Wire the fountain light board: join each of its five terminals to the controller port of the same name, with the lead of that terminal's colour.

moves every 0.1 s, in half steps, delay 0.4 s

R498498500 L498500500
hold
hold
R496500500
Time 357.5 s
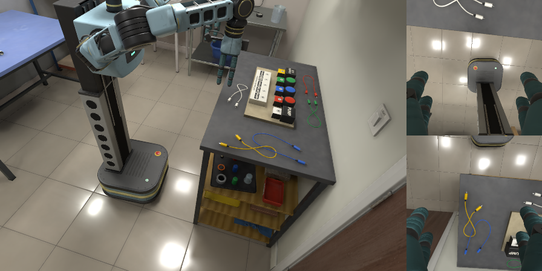C546 R530604432500600500517500598112t519434631i519566631m481566631r481434631e458564407 L519604516500600500483500402112t519566631i519434631m481434631r481566631e483564582

hold
L496498500
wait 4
B502498497
B507494488
B515488475
B523481462
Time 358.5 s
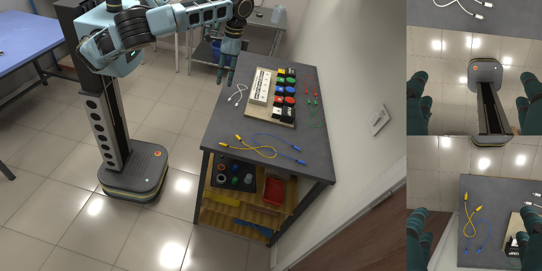C546 R529604432500600500517500598112t519434631i519566631m481566631r481434631e458564407 L519604516500600500482500402112t519566631i519434631m481434631r481566631e483564582

B529474451
B534469441
B539465433
B542461427
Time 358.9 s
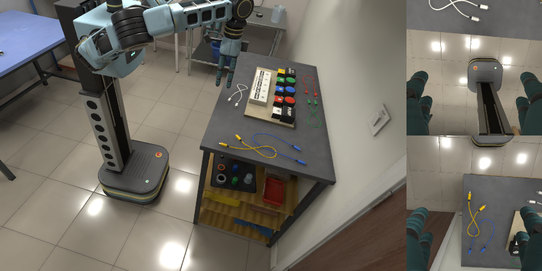C546 R529604427500600499521500598112t519434631i519566631m481566631r481434631e458564402 L521604510500600499479500402112t519566631i519434631m481434631r481566631e489564576

B544459423
B544458421
B544459422
B543460424
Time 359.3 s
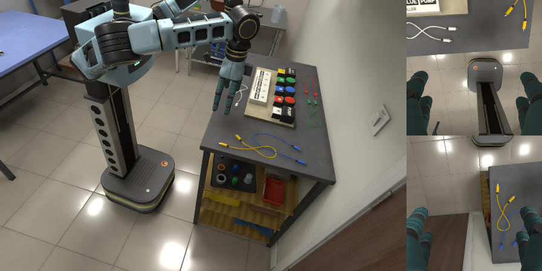C546 R527605390500600500537500593112t519434631i519566631m481566631r481434631e451564379 L533604474500600500463500407112t519566631i519434631m481434631r481566631e511564546

B541462429
B537466436
B532471445
B526477454
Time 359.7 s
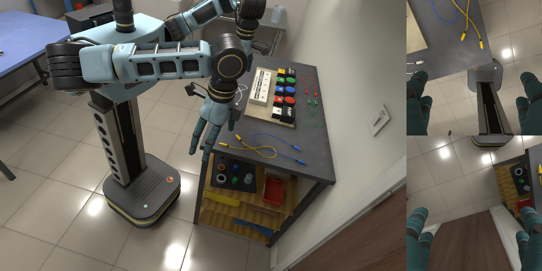C546 R513605344500600500557500582112t519434631i519566631m481566631r481434631e437564351 L538604424500600500443500418112t519566631i519434631m481434631r481566631e533564500

B520483466
B513490479
B506496491
hold
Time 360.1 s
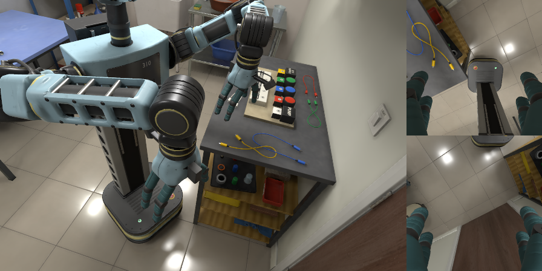C546 R492605308500600501572500570112t519434631i519566631m481566631r481434631e419564330 L533604382500600500428500430112t519566631i519434631m481434631r481566631e543564458

hold
hold
hold
hold
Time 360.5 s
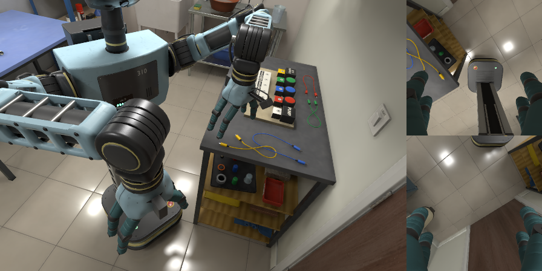C546 R483605296500600501577500564112t519434631i519566631m481566631r481434631e412564323 L529604367500600500423501436112t519566631i519434631m481434631r481566631e545564442

R488510505 L508504503497500508500t500488500i500512500m500512500r500488500
R475520516 L521508513493500521500
R454540529 L540516521487498539500t500489500i500511500m500511500r500489500
R436556537 L554524526480494556500t500489499i500510499m500510499r500490499
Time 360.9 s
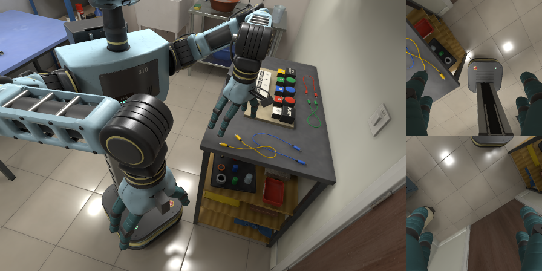C546 R484604298500600500576500564112t519434631i519566631m481566631r481434631e413564323 L530604368500600500423500436112t519566631i519434631m481434631r481566631e545564442

R427570539 L564530528475488568500t500489499i500511500m500511500r500489500
R421574542 L568532529471484572500t500489494i500511496m500511496r500489496
R419576544 L568534529469478570500t500486486i500512489m500512489r500488489
R419574546 L566534531467472567500t500484483i500515484m500515484r500485484
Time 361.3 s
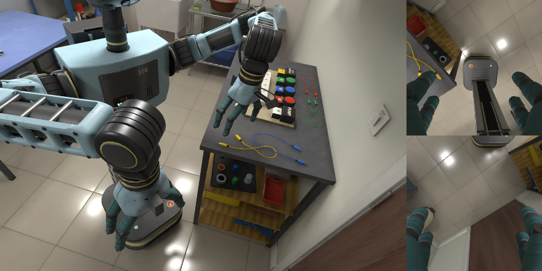C546 R481608299500600500576500564112t519434631i519566631m481566631r481434631e408564322 L532605369490599497424490436094t519555631i519445631m481445631r481555631e547567445

R419576544 L564534532466466565500t500487486i500515484m500515484r500485484
R419578544 L562534532466460563500t500491490i500512487m500512487r500488487
R421580542 L562534532468456558500t500492494i500509491m500509491r500491491
R425582541 L560536530470452556500t500492497i500508495m500508495r500492495
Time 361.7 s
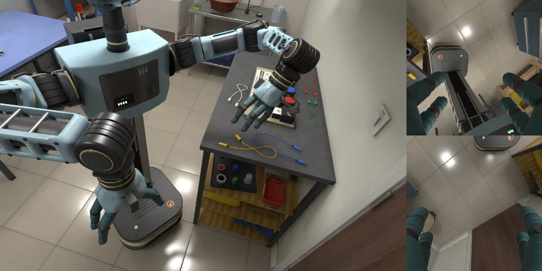C546 R468620305500600499576500564112t519434631i519566631m481566631r481434631e392568319 L543611373453586480441453435067t519540626i519457628m481457628r481543628e554581458

R429584539 L560536530472446552500t500497499i500507497m500507497r500493497
R433588539e438570504 L558534530473442550500t500497500i500503499m500503499r500497499
R436592537e442576506 L556534530477438548500i500502499m500502499r500498499
R438594534e449580510 L556534530479436546500t500496498i500504497m500504497r500496497
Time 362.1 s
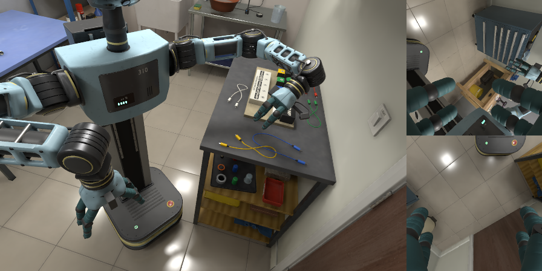C546 R455633312500600499577500564112t519434631i519566631m481566631r481434631e378575319 L553616377434558453477424439036t519525610i519473612m481473612r481527612e555594471

R442596532e453572515 L554534530483434543500t500499499i500503499m500503499r500497499
R448598532e457564517 L554532530487432541500t500497498i500506498m500506498r500494498
R452602529 L552532528491430539500t500501501i500500501m500500501r500500501
R456604529 L554530526495428536500e450512558
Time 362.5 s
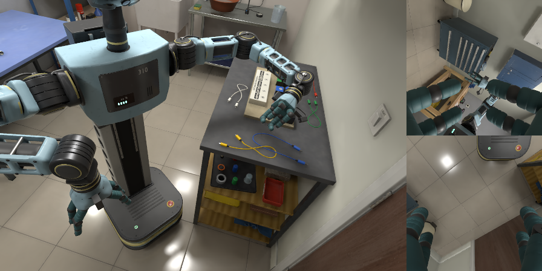C546 R444647318500600500576500564112t519434631i519566631m481566631r481434631e367586319 L563621381440529425520415451026t519520609i519478609m481478609r481522609e551601485

R460606527 L552532526501426536500
R466608524 L552528526503426536500
R469608522 L552528524507428536500r500501501
R471610522 L552528524511428535500
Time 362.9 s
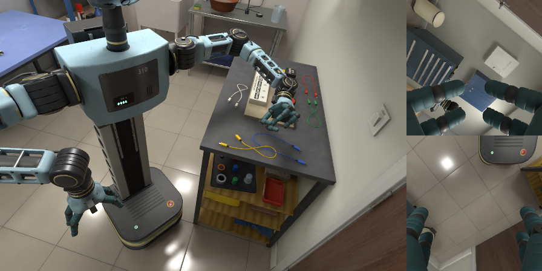C546 R435664323500600500577500564112t519434631i519566631m481566631r481434631e359598322 L573626386469510405555421474019t519518608i519483607m481483607r481517607e544603496

R473610520e510532493 L552528524514430535500e477508518
R475612520e514538493 L550528523516430535500e481526513
R477612520 L548530523521434539500e494524502
R477612520 L552522520521434537500e509520489
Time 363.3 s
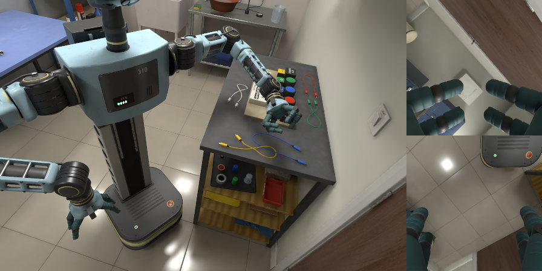C546 R429682327500600500577500564112t519434631i519566631m481566631r481434631e357603324 L583631390509508401576435501022t519519609i519481609m481481609r481519609e536605505

R479612519e529544488 L554526522525434540500
R479612519e530552492 L556530520527436542500
R477612520e528556496 L554534520529438544500
R477612520e528560500 L551536518529440546500
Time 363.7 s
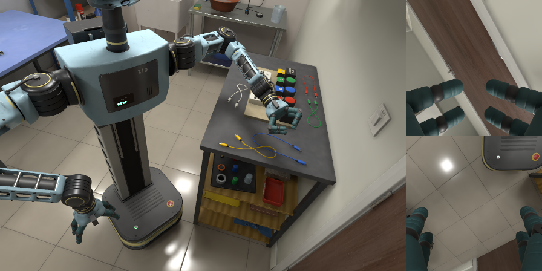C546 R425701330499600500577500564112t519434631i519566631m481566631r481434631e360608322 L593636394543522413582450528022t519519609i519481609m481481609r481520609e532608507

R477610520e528562504 L549544517532442550500
R477610520e527566510 L547550513532444552500
R477612520e527568514 L541556511530448556500
R477612518e526572522 L537560509528450558500
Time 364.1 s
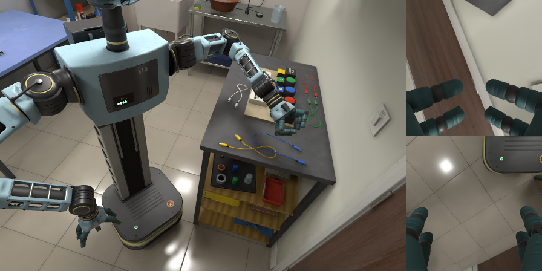C546 R422720333499600500576500564112t519434631i519566631m481566631r481434631e365616320 L603642398563546437578464552022t519519609i519481609m481481609r481520609e538607502

R479612518e520578533 L528564506526454560500
R479610519e513580543 L524564504524458562500
R477610520e514582551 L520564505520464561500
R477610520e516580557 L516564503514468559500
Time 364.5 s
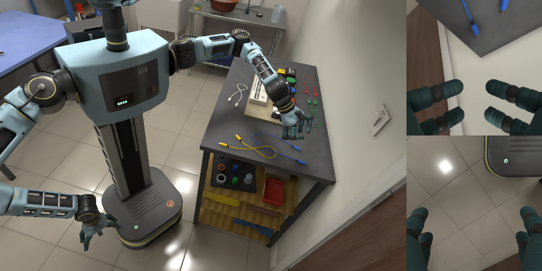C546 R419739336500600500576500564112t519434631i519566631m481566631r481434631e370627321 L611651401561573468567475570022t519519609i519481609m481481609r481520609e548601489

R477612520 L514562503510474555500
R477612520 L514558503505478550500
R477612518 L512556503503484538500
R479608518 L512556503502488526500
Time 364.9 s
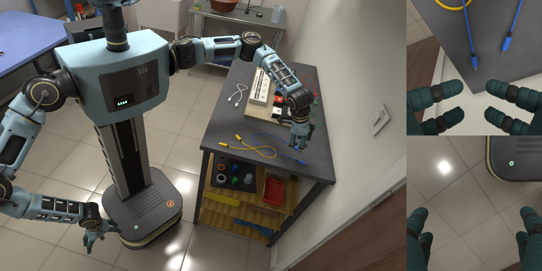C546 R415758339500600501577500564112t519434631i519566631m481566631r481434631e373641328 L615663403535593492555486583022t519519609i519481609m481481609r481520609e555597471

R481588515 L508548503501492514500
R487564511 L506538504
R492536503 L502522504500498502500
hold
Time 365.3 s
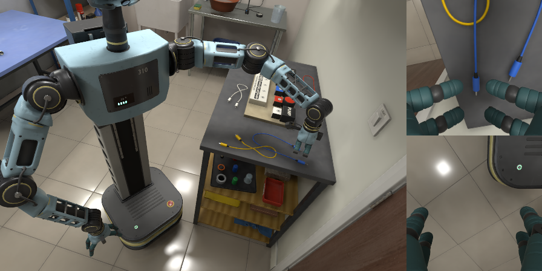C546 R412778342500600501577500564112t519434631i519566631m481566631r481434631e379653337 L617674403507600500546497589022t519519609i519481609m481481609r481520609e558601453

hold
hold
R498500500
hold
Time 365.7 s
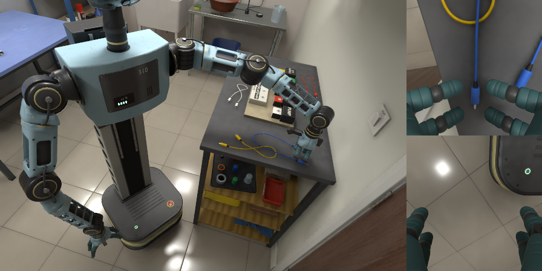C546 R410790345500600501577500564112t519434631i519566631m481566631r481434631e388662346 L619681404500600500543500590022t519519609i519481609m481481609r481520609e557607445

hold
L496496502
L494496504
hold
L496496502
hold
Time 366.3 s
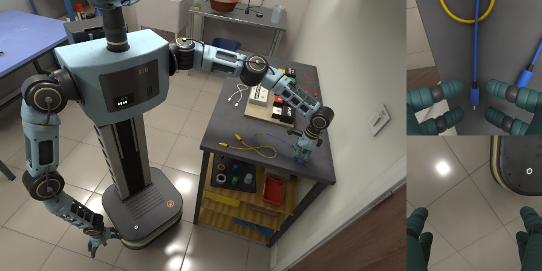C546 R409791344500600500577500564112t519434631i519566631m481566631r481434631e389662347 L619681404500600500543500591022t519519609i519481609m481481609r481520609e557607445

hold
hold
L500514502
L500530502
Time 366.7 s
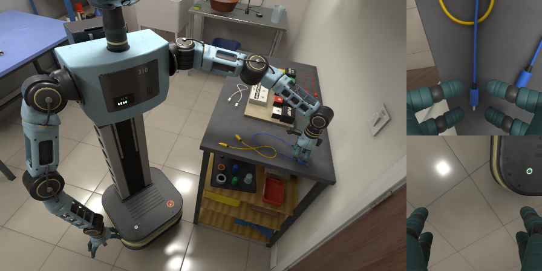C546 R409791344500600500577500564112t519434631i519566631m481566631r481434631e389662347 L618681404500600500543500590022t519519609i519481609m481481609r481520609e557607446

L500544500
L500546500
L498542500500500498500
L496534500
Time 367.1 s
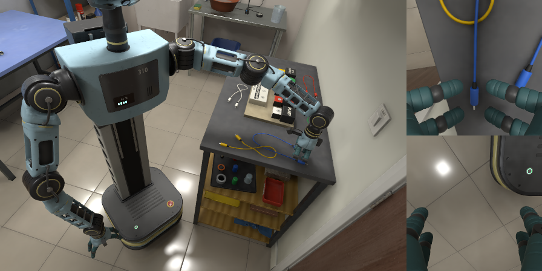C546 R409791344500600500577500564112t519434631i519566631m481566631r481434631e389662347 L619681404500600500542500591022t519519609i519481609m481481609r481520609e557607445

L496528500
L496524502
L496516502
hold
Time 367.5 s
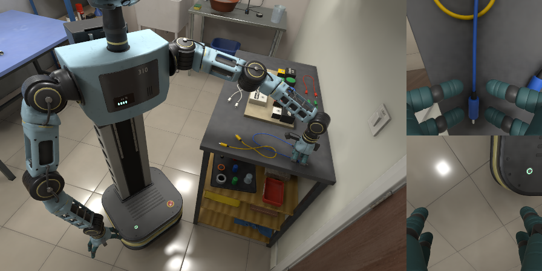C546 R409791344500600500577500564112t519434631i519566631m481566631r481434631e389662347 L619689404499600500542500591022t519519609i519481609m481481609r481520609e556612441

Lt500501501i500499501m500499501
hold
hold
Lt500496501i500504501m500504501r500496501
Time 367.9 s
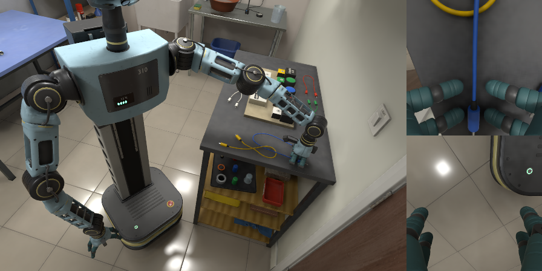C546 R409791344500600500577500564112t519434631i519566631m481566631r481434631e389662347 L619693404500600500542500591022t519519608i519481608m481481608r481519608e555615439

hold
Lt500496501m500504501r500496501
Lt500496501i500504501m500504501r500496501
Lt500496501i500504501m500504501r500496501
Lt500496501i500504501m500504501r500496501
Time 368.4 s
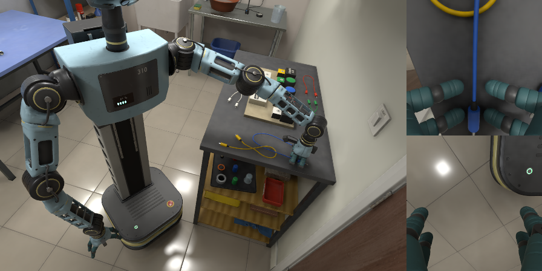C546 R409791344500600500577500564112t519434631i519566631m481566631r481434631e389662347 L619693404500600500543500591019t519517608i519482608m481482608r481518608e555615439

Lt500496501i500504501m500499501r500501501
Lt500496501i500504501
Lt500495500i500504500
Lt500496501i500504501
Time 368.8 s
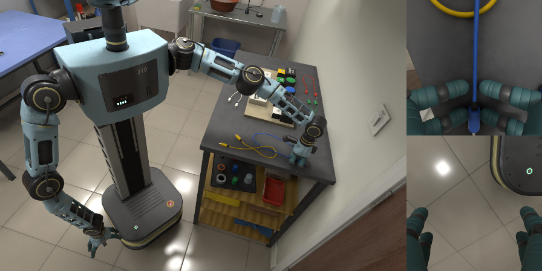C546 R409791344500600500577500564112t519434631i519566631m481566631r481434631e389662347 L619693404500600500543500591009t519512608i519487608m481487609r481514609e555615439

Li500502501
Lt500496497i500507496m500508496r500492496
Lt500491492i500514488m500515489r500485489
Lt500488488i500519482m500520483r500480483
L500502502t500488490i500518484
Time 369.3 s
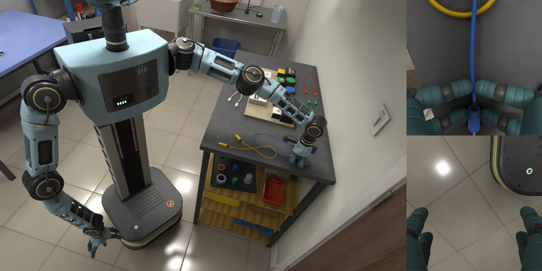C546 R409791344500600500577500564112t519434631i519566631m481566631r481434631e389662347 L619692404500600500543500591000t519507609i519491609m481486609r481514609e555615439

L500492502m500517486r500482486
L500478502t500489491
L498462500
L492438505r500483485e515454537
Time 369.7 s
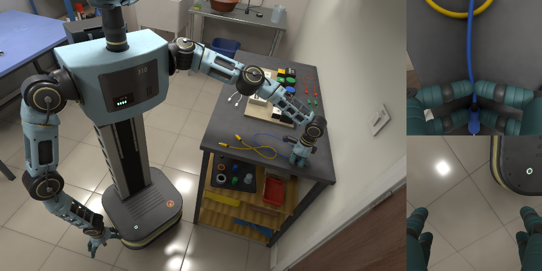C546 R409791344500600500577500564112t519434631i519566631m481566631r481434631e389662347 L619693404500600500543500590000t519506607i519492607m481489607r481512607e554615439

L485414511m500517485e516434557
L477388520500508500500e513426575
L472370524498522502500e508428580
L468360530500540502500
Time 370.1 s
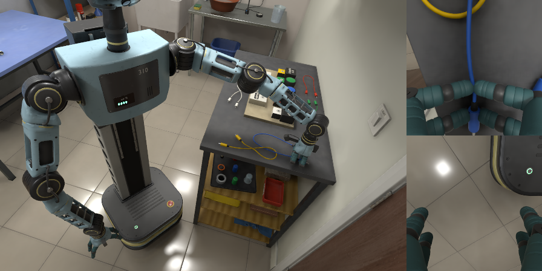C546 R409791344500600500577500564112t519434631i519566631m481566631r481434631e389662347 L619690404500600500543500590000t519506607i519492607m481489607r481511608e555613441

L464358533500558502500
L455370539500570502500
L445390550500576502500
L434416561500580502500i500515487m500518485r500482485
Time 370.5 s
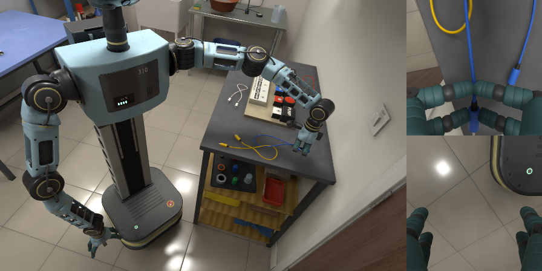C546 R409791344500600500577500564112t519434631i519566631m481566631r481434631e389662347 L616671406501600500549500587000t519505607i519493607m481489607r481511608e558602453

L427444569502582500500
L425466571502582502500
L423482574502582502500
L427492575506582504500
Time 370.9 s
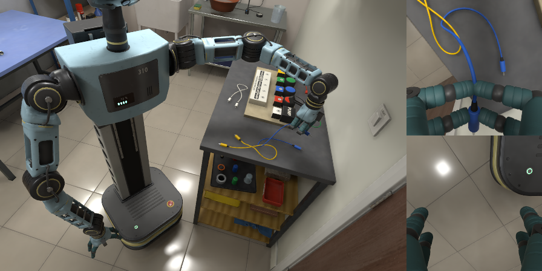C546 R409791344500600500577500564112t519434631i519566631m481566631r481434631e389662347 L609651413500600499578500563000t519505606i519494606m481489607r481511608e556594467

L433498579512580503500
L444500582522578500500
L456500585530576498500
L468498590536574493500
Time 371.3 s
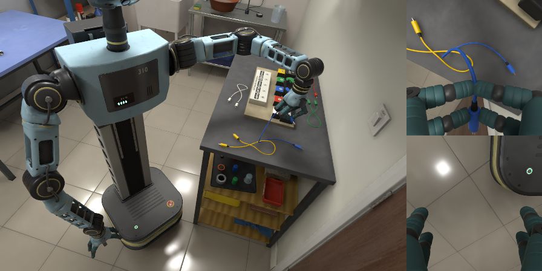C546 R409791344500600500577500564112t519434631i519566631m481566631r481434631e389662347 L597645425501600500598499521000t519505606i519494607m481489607r481511608e551597484

L483498593539570487500e465530541
L495500595543566481500i500516486e461536543
L504500592544562477500e459532543
L512502589542558473500e451524546
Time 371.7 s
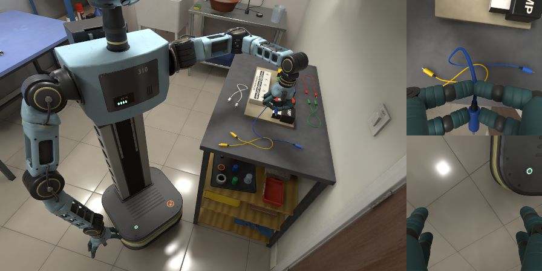C546 R409791344500600500577500564112t519434631i519566631m481566631r481434631e389662347 L588645439504599511597499476000t519505606i519494607m481489607r481511608e545602495

L514502585540552471500e443508550
L513500575534542470500e441498548
L510496561528532472500e447486542
L510498553524524474500e451478538
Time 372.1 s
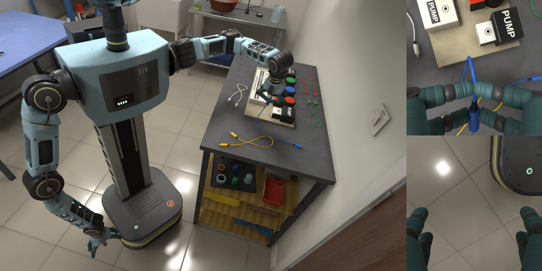C546 R409791344500600500577500564112t519434631i519566631m481566631r481434631e389662347 L588645454522593529581499442000t519505606i519494607m481489607r481511608e538607502

L510498553522522472500e446466536
L512500563524520468500e438452534
L515500577529516460500e434440535
L518500589533512454500e442430524
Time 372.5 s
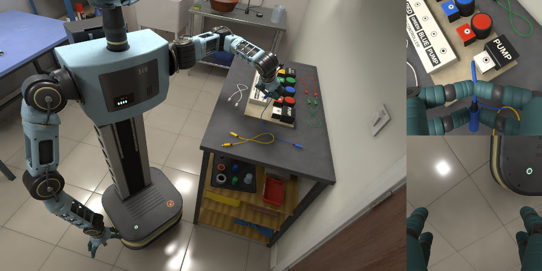C546 R409791344500600500577500564112t519434631i519566631m481566631r481434631e389662347 L591645466544582537565499424000t519505607i519494607m481489607r481511608e529608510

L521502597535506449500e457426513
L523502603534504447500e472434502
L526504608534502447500e484452499
L528510618534502447500e496476496
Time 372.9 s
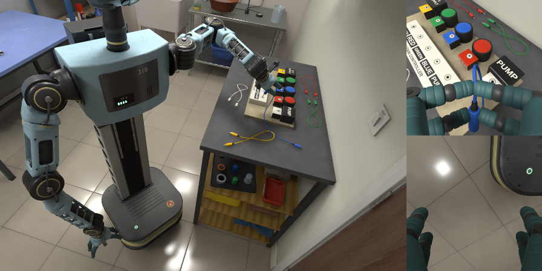C546 R409791344500600500577500564112t519434631i519566631m481566631r481434631e389662347 L594646478562565543557500418000t519505607i519494607m481489607r481511608e519601516

L531520626533500450500e510496495
L529538622529500456500e529514490
L525560604522500466500e547530485
L517570575514500477500e555536480
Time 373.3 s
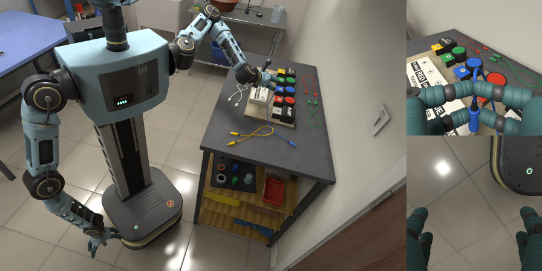C546 R409791344500600500577500564112t519434631i519566631m481566631r481434631e389662347 L599645495578535552555500416000t519505607i519494607m481489608r481511608e513590518

L509562543e545534483
L504542522
hold
L498508502
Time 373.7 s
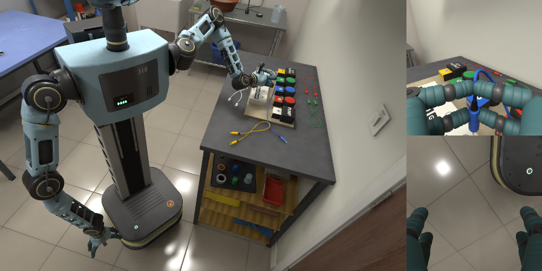C546 R409791344500600500577500564112t519434631i519566631m481566631r481434631e389662347 L604652514583507555555500416000t519505607i519494607m481489608r481511608e516591517

hold
L498500500
hold
hold
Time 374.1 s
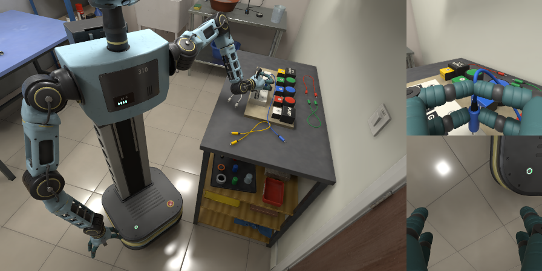C546 R409791344500600500577500564112t519434631i519566631m481566631r481434631e389662347 L605659518584503555555500416000t519505607i519494607m481489608r481511608e522595514

L496506498
L496516496
L498522496
L500520498
L500514500
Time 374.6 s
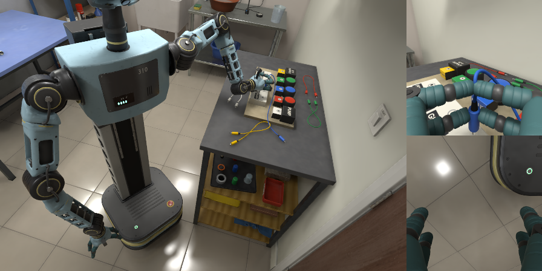C546 R409791344500600500577500564112t519434631i519566631m481566631r481434631e389662347 L605659518583503555555500416000t519505607i519494607m481489608r481511608e522595514

L498510500
L498510500
L498508500
L498506500
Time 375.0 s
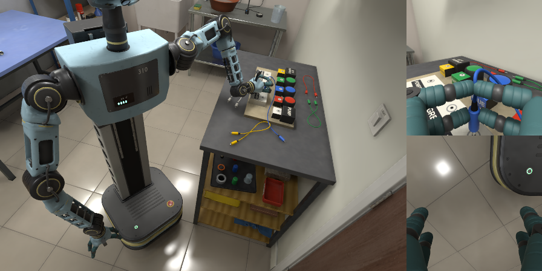C546 R409791344500600500577500564112t519434631i519566631m481566631r481434631e389662347 L605663518583503555555500416000t519505607i519494607m481489608r481511608e525597513

hold
hold
hold
L498506500
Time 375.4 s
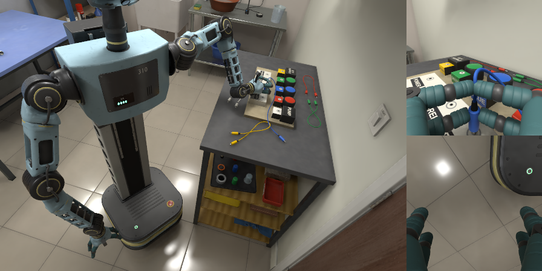C546 R409791344500600500577500564112t519434631i519566631m481566631r481434631e389662347 L605664518583503555555500416000t519505607i519494607m481489608r481511608e526598512

L498512500
L498516500
L498518500
L498520500
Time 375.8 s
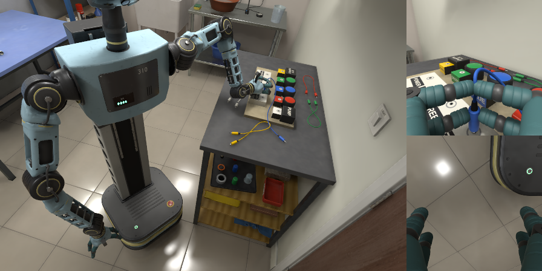C546 R409791344500600500577500564112t519434631i519566631m481566631r481434631e389662347 L605665518583503555555500416000t519505607i519494607m481489608r481511608e527598512

L500522500e523506482
Lt500490492r500482484
hold
L500516500
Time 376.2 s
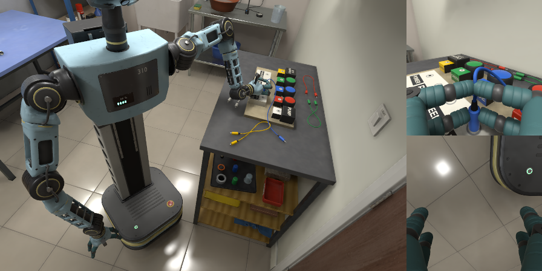C546 R409791344500600500577500564112t519434631i519566631m481566631r481434631e389662347 L605667518583503555555500416000t519505607i519494607m481489608r481511608e528599511

hold
hold
L498506500500500500500t500492493i500514488m500516486r500484486
L498500500t500501498i500504495m500507493r500493493
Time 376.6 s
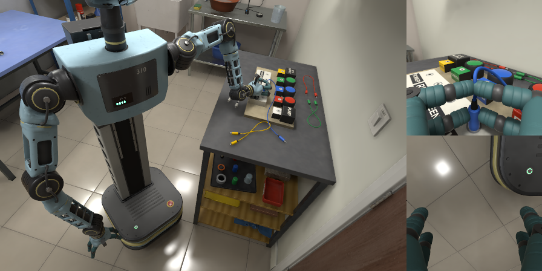C546 R409791344500600500577500564112t519434631i519566631m481566631r481434631e389662347 L605667518583503555555500417000t519505607i519494607m481489608r481511608e530599509

L498498500t500511502i500491501m500496500r500504500
L496498498t500514503i500486502m500492501r500508501
L487498493t500513502i500485502m500491501r500508501
L477494486i500490502r500507501
L464486476498500500500t500502500i500496500m500497500r500503500
L454478471496500504500
